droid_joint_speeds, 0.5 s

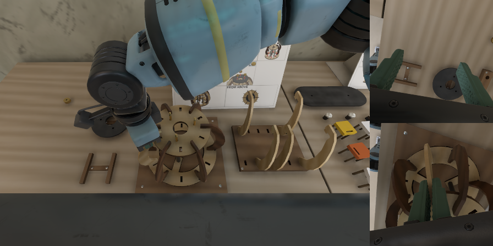R joints 135 -4 -107 100 108 -69 -22, 359 94 168, 0 0 -100, 86 50 0, 5. L joints 142 76 -99 119 -85 110 -46, 395 426 279, -2 21 -98, 100 5 -1, 76. Torso joints 419. Base. Head 0 57. Camera 177 0 533, 54 0 -84, 0 -100 0

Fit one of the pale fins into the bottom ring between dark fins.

[-0.03, -0.01, -0.03, 0.01, -0.04, 0.03, 0.02, 1.00, 0.00, 0.00, 0.00, 0.00, 0.00, 0.00, 0.00, 0.31, 0.000, 0.000, 0.000, 0.000, 0.00, 0.00]
